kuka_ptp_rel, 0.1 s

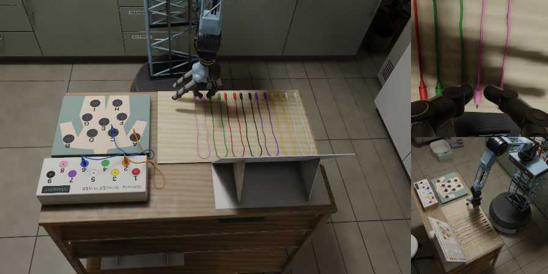R joints -7 59 -6 109 20 14 81, 653 20 852, 0 0 -100, -12 -99 0, 12, tips 0 -19 176, 30 124 157, 0 16 178, -30 125 157. Torso joints 703. Base. Camera 1691 -246 1970, -58 16 -80, 19 98 6

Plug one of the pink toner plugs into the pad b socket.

PTP_REL {A1 0.12, A2 0.49, A3 0.17, A4 -0.12, A5 0.08, A6 -0.40, A7 -0.10}
GRIP(4.0)
SET_thumb({thumb_x 0.0, thumb_y 0.0, thumb_z -2.0})
SET_index({index_x 0.0, index_y -0.9, index_z 0.9})
SET_middle({middle_x 0.0, middle_y -2.0, middle_z -2.0})
SET_ring({ring_x 0.0, ring_y -0.9, ring_z 1.7})
